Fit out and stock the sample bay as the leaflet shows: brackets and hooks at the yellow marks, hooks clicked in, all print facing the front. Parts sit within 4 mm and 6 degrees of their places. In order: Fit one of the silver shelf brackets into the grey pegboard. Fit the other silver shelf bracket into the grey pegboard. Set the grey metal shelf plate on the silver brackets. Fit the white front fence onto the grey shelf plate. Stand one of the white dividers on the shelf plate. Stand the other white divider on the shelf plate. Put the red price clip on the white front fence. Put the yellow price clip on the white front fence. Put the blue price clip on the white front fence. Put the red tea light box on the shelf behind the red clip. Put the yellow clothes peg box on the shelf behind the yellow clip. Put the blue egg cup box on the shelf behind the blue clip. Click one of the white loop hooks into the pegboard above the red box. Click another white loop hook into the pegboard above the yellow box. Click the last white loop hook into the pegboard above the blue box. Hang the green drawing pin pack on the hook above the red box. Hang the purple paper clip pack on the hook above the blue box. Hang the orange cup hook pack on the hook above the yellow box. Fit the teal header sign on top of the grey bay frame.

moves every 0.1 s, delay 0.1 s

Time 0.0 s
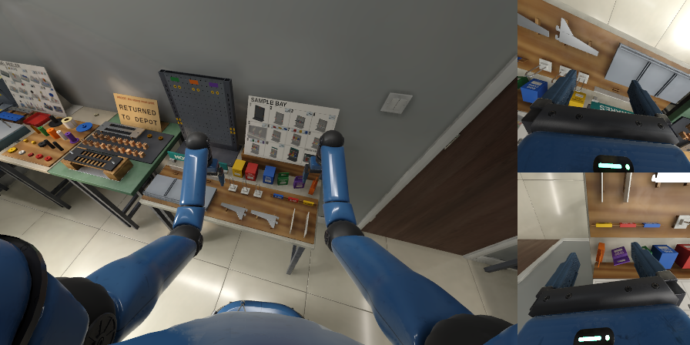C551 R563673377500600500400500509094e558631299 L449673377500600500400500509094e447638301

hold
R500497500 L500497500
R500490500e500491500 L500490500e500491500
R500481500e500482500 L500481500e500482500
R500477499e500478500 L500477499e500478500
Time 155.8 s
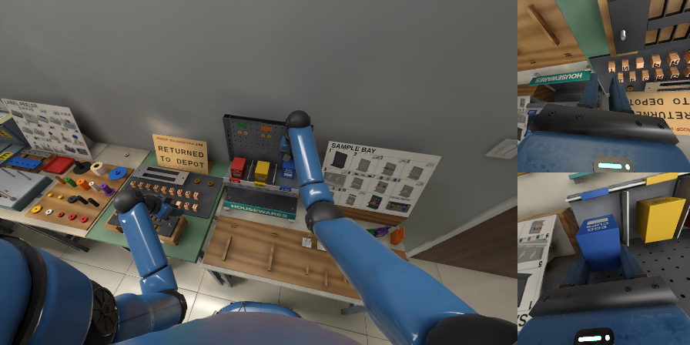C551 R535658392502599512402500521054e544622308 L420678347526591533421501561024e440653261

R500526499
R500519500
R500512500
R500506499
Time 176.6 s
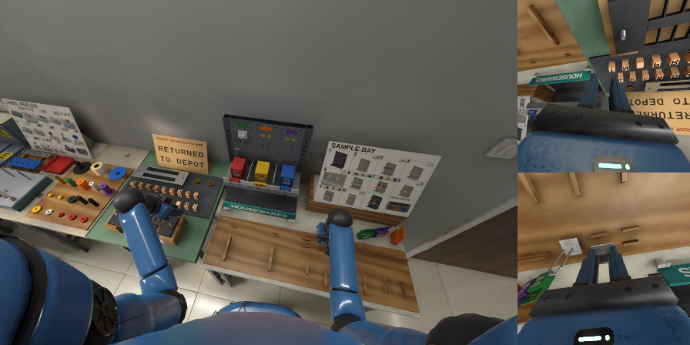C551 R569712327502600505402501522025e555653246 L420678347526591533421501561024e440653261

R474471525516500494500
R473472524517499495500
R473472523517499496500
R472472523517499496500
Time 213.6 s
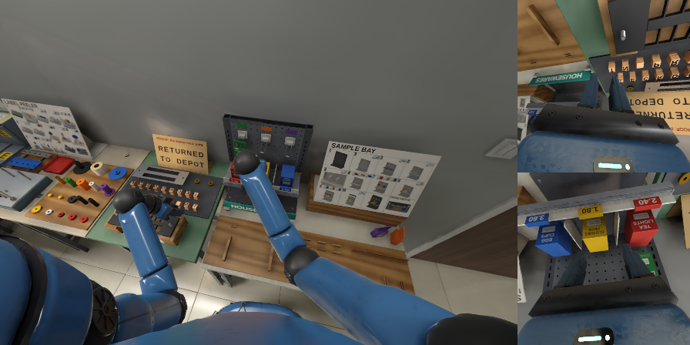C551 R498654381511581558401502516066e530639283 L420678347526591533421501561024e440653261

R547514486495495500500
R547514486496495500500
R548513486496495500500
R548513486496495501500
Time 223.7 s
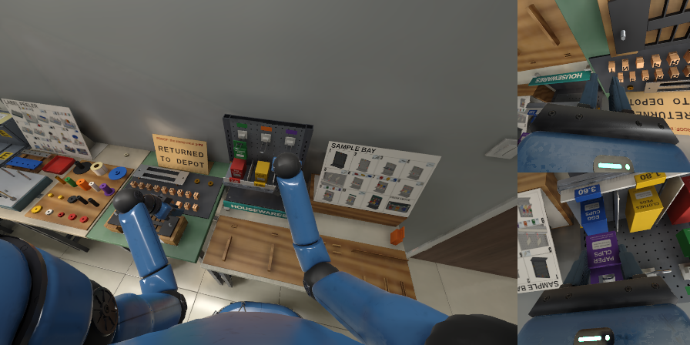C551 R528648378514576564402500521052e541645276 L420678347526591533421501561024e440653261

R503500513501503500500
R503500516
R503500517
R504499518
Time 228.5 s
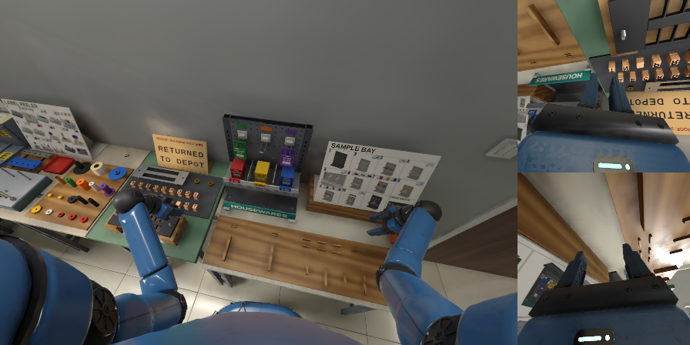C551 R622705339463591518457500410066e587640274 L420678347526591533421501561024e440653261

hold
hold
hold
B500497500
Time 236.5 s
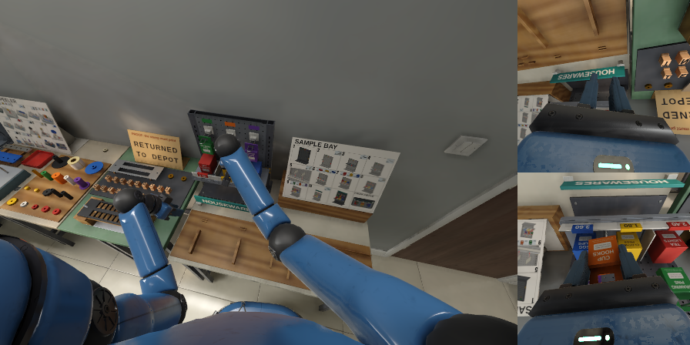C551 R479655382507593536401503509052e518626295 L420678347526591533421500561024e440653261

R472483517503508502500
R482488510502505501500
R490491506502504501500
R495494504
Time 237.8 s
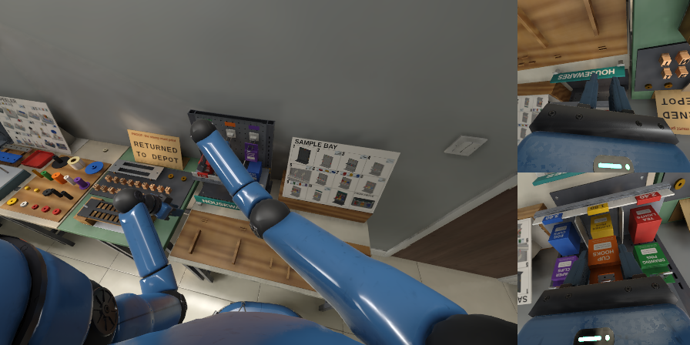C551 R465647390509591540403500523052e507608303 L420678347526591533421500561024e440653261

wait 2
R503500506
R506501512500501500500
R506500516
R504500517
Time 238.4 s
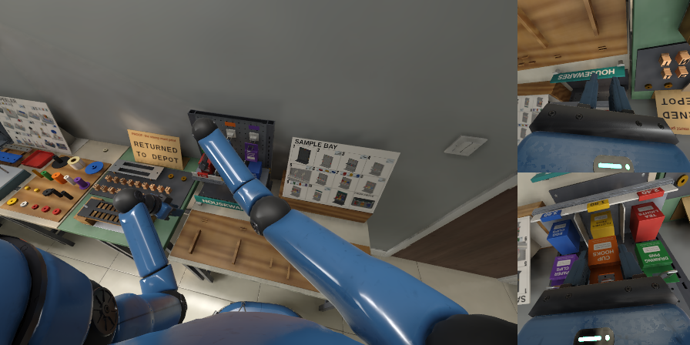C551 R467648393510591540403500523052e507606305 L420678347526591533421500561024e440653262

R504499519
R504499518
R503501512
R502503506
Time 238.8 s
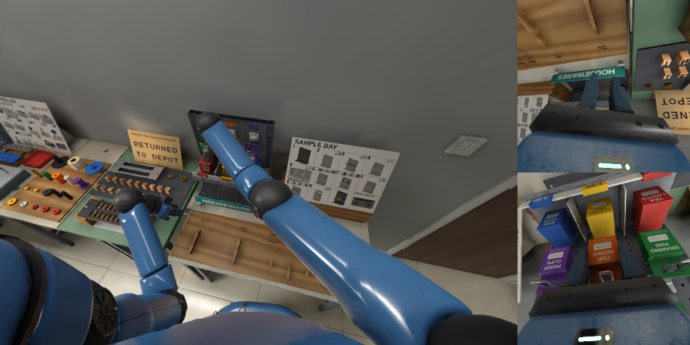C551 R469648400510591539403500524052e507596311 L420678347526591533421500561024e440653261

R501502503
hold
hold
hold
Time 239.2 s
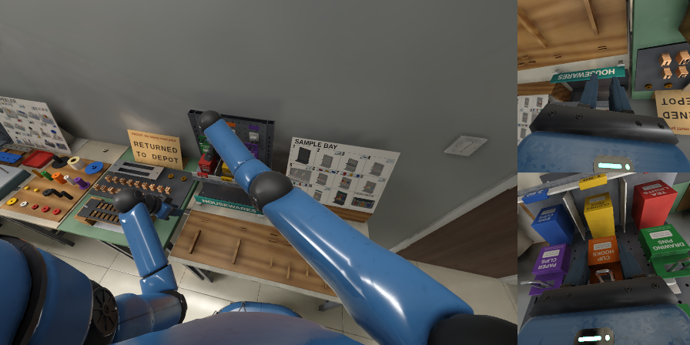C551 R469649403510591540403500524052e507592312 L420678347526591533421500561024e440653261

R500500499499500500514
hold
hold
hold
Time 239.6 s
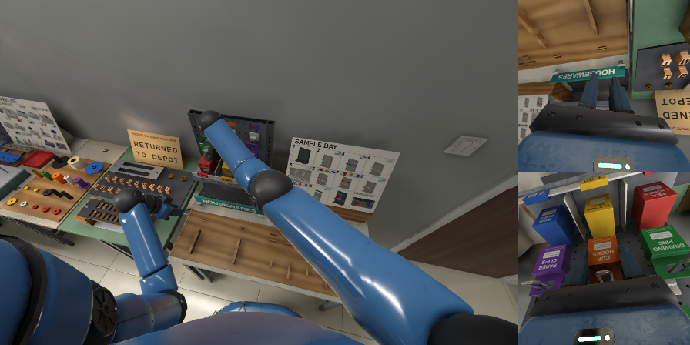C551 R469649402510592539403500524053e507592312 L420678347526591533421500561024e440653261

hold
hold
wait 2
R498498492
R496497483
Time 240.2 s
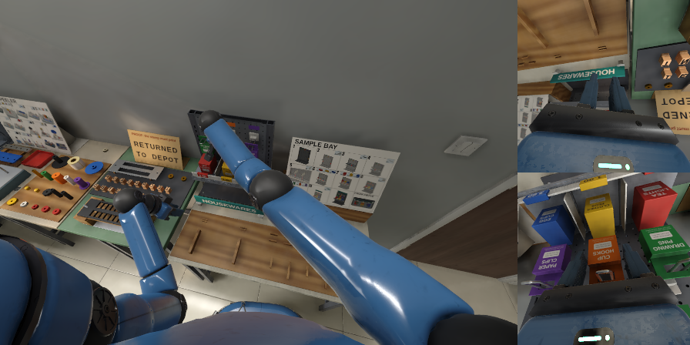C551 R469649402510592539403500524066e507592312 L420678347526591533421500561024e440653261

R495498473
R494498465500498500500
R498501459498493501500
R503504458496488502500
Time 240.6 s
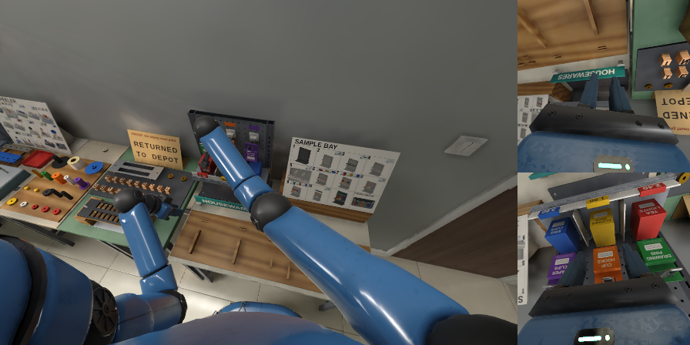C551 R467648392509592539403500522066e508607304 L420678347526591533421500561024e440653261

R507507463496484503500
R509510470496483503500
R511512475497482503500
R511513478498482503500
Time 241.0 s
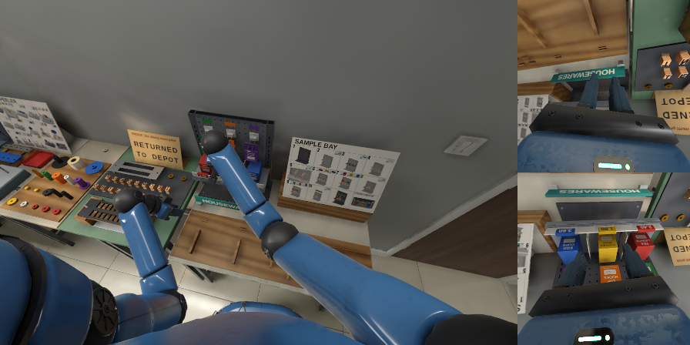C551 R469650376497594535400496501066e514624295 L420678347526591533421500561024e440653262

R511515479498482502500
R511517481499482502500
R511520483500483503500
R512523485500483503500
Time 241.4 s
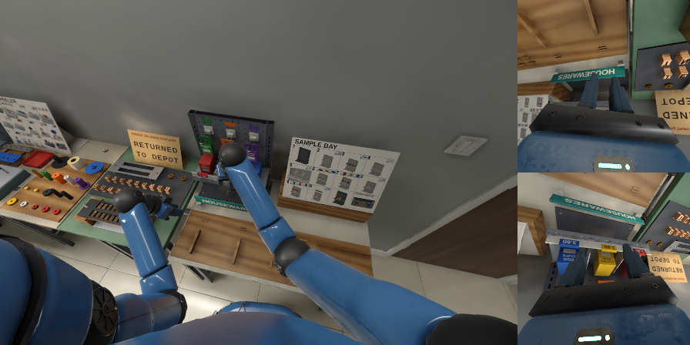C551 R474657366484594531404492473066e523634287 L420678347526591533421500561024e440653261

R512526487501482504500
R513530488501482504500
R513533490502483504500
R513535491503484505500
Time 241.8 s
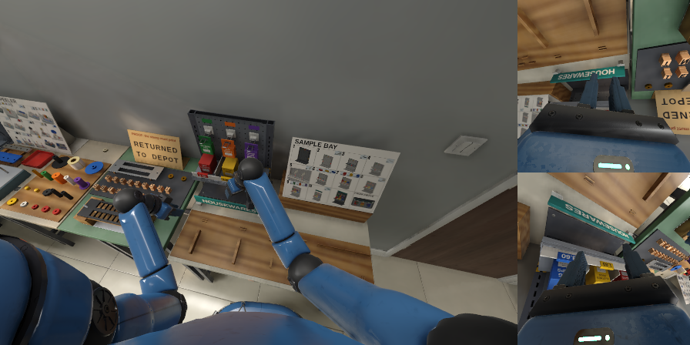C551 R479669360471592526415488448066e532642279 L420678347526591533421500561024e440653261

R513536492503484506500
R513537494503484506500
R513535496504484507500
R513533497505484507500
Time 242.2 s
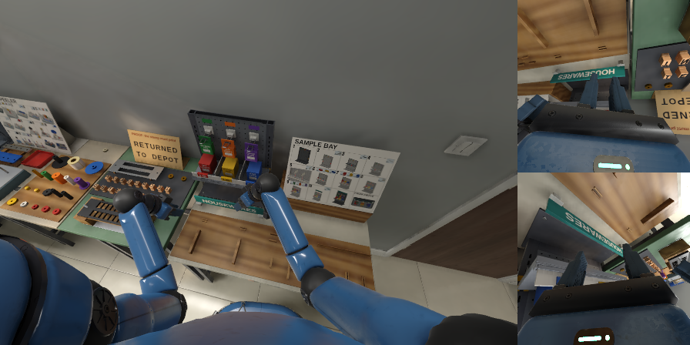C551 R485685357458588521432484428066e540647272 L420678347526591533421500561024e440653262

R513529500507485507500
R512524503507485508500
R511520505508486508500
R511516507509487508500
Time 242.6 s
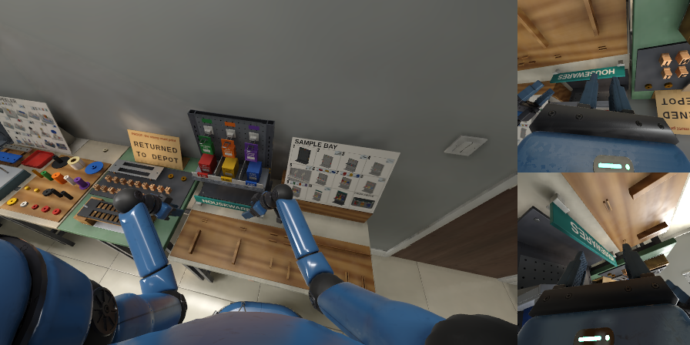C551 R490698357443581516453485413066e545648270 L420678347526591533421500561024e440653261

R512513509510488507500
R512510510510489507500
R509506508508492506500
R507503506506496504500
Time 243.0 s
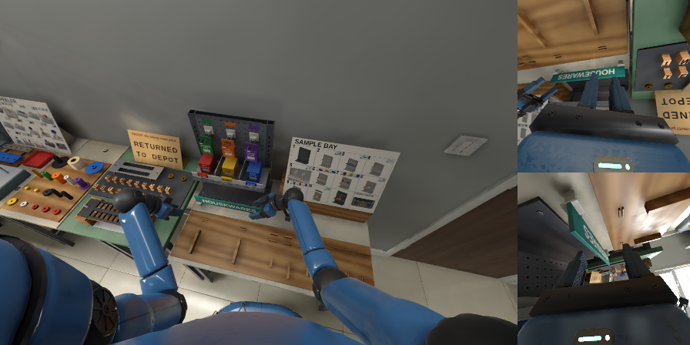C551 R495704360431571516472494404066e548647274 L420678347526591533421500561024e440653261

R504502503504498502500
R502501502503499501500
R501500501
R501500501501499500500
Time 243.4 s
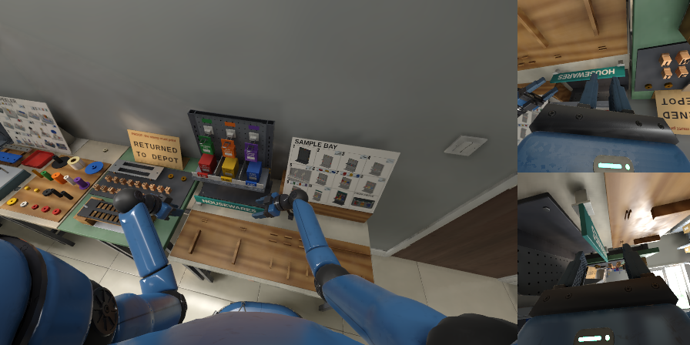C551 R497705362428567517476499403066e549646275 L420678347526591533421500561024e440653261

hold
hold
hold
hold
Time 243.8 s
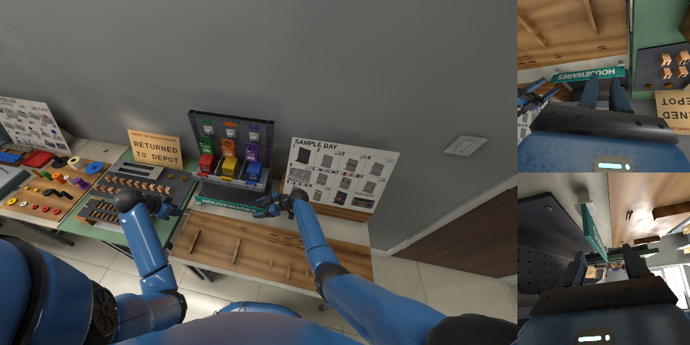C551 R497705362427567517477500403066e549646275 L420678347526591533421500561024e440653261

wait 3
R494510504500500500464
R487520509
R484524511499500500500
R485523511
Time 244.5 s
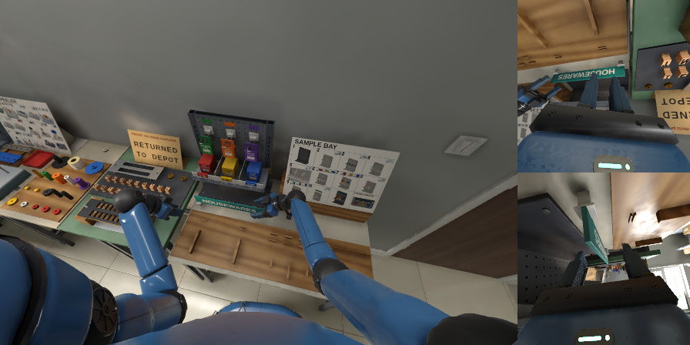C551 R494710364427567517477500403065e548644280 L420678347526591533421500561024e440653262

R488518508
R492513506
R496507503
hold
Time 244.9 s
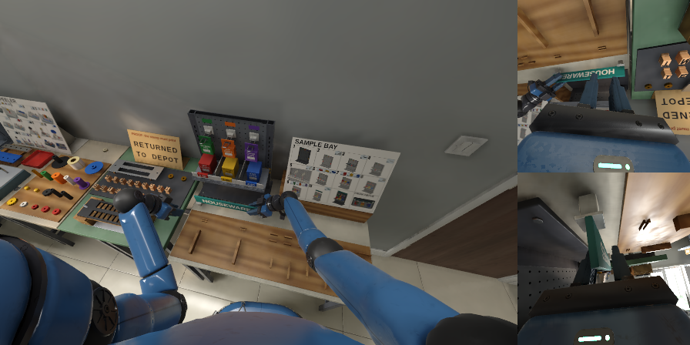C551 R489718368427567516477499403030e544637291 L420678347526591533421500561024e440653261

hold
hold
hold
R500500500500500500470
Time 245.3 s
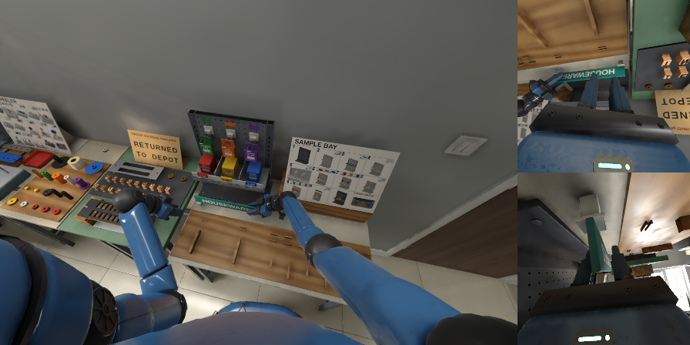C551 R489718369427567517477499403030e544636293 L420678347526591533421500561024e440653262

hold
R500499500
hold
hold
hold
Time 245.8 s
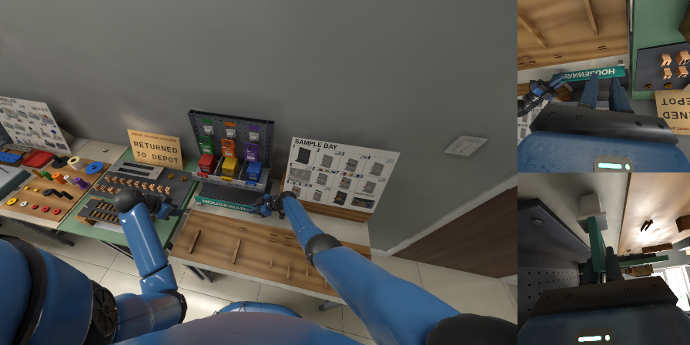C551 R489718368427567517477499403012e544636292 L420678347526591533421500561024e440653261

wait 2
R498495494
R497489488
R495480481
R495471477
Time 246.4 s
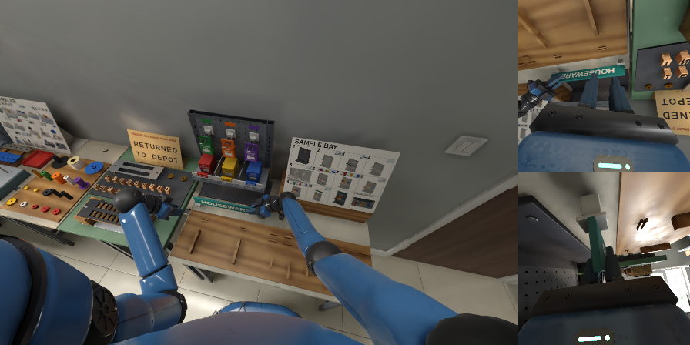C551 R488717366428567516477499403012e544640286 L420678347526591533421500561024e440653261

R495461482501501502500
R494451492
R495447504501501503500
R497447513502501503500
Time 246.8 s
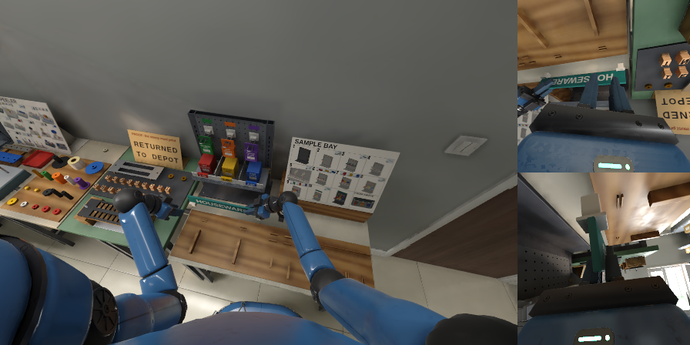C551 R486703359428567518476500403012e546647272 L420678347526591533421500561024e440653262

R498447518502501503500
R499447519502501503500
R500447516
R500446514501501502500
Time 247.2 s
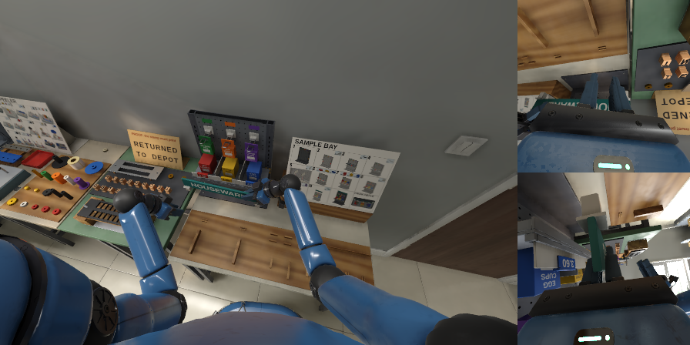C551 R485677365427565521474502403012e546646275 L420678347526591533421500561024e440653261

R501446513501502502500
R502447513
R502447515
R503449518
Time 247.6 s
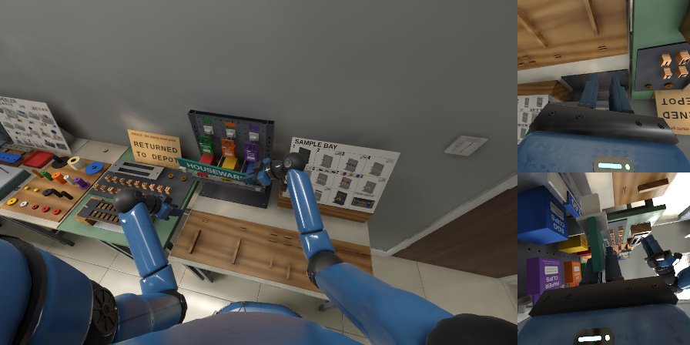C551 R486654371426563523472503404012e545642284 L420678347526591533421500561024e440653261

R505450522500500500500
R506452525
R507454527500499500500
R508455529499499500500
